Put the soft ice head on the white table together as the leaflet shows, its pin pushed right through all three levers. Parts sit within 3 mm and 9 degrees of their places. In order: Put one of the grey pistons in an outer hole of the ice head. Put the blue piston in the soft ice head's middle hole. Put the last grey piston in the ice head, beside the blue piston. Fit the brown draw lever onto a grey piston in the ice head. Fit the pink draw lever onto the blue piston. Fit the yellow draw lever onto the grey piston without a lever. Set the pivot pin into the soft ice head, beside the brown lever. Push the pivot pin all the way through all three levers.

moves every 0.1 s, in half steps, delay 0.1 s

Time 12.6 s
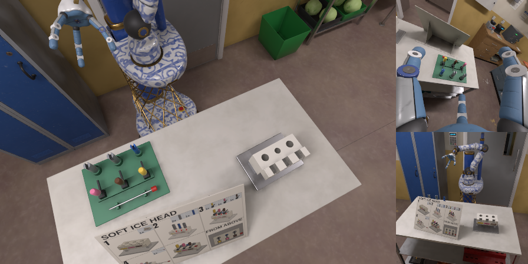C566 R415617364520538410402502479142t500418647i571541647m429541647e469589467

hold
R500494500
R500480500e500482500
R500464500e500464500
R500454500e500454500
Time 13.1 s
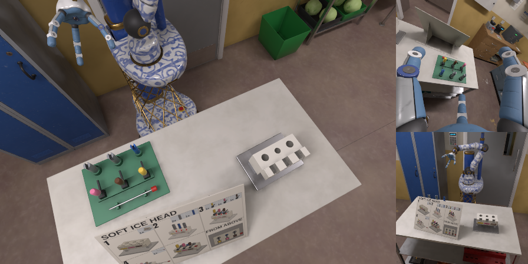C566 R415614364520538410402502479142t500418647i571541647m429541647e469588467

R500450500e500456500
R500452500e500456500
R500460500e500456500
R500474500e498462500
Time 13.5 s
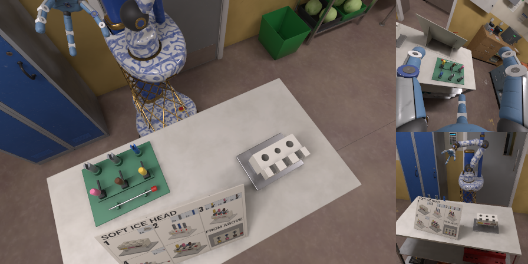C566 R415604364520538410402502479142t500418647i571541647m429541647e469579468

hold
hold
hold
hold
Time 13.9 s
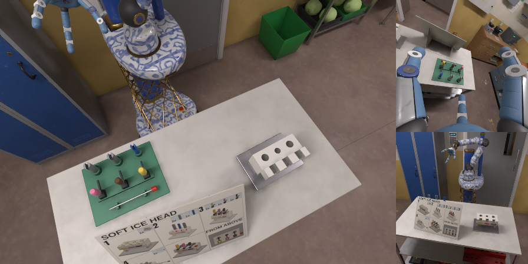C566 R416602364520538410402503479142t500418647i571541647m429541647e469574468

hold
B501502500
B507509500
B517521500
B526532499
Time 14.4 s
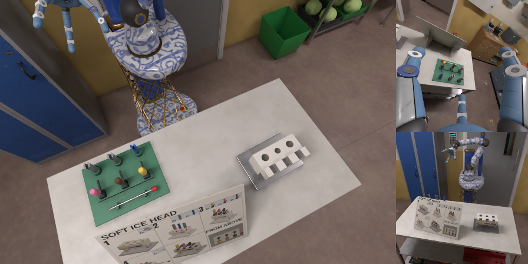C566 R418602364520538410402503479142t500418647i571541647m429541647e471574468

B532541499
B535545499
B535545499
B533541499
